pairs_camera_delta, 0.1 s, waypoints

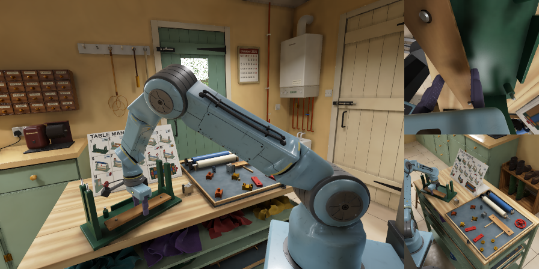R -233 255 681, 5 98 22, -72 -11 69, 52. Base. Camera 1291, -6 -98 -21

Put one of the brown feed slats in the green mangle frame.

position x=+0 y=+0 z=+0 rotation rx=+0.0 ry=+0.5 rz=-0.2 grip=+5 | base forward=+0 left=+0 turn_left=+0.0
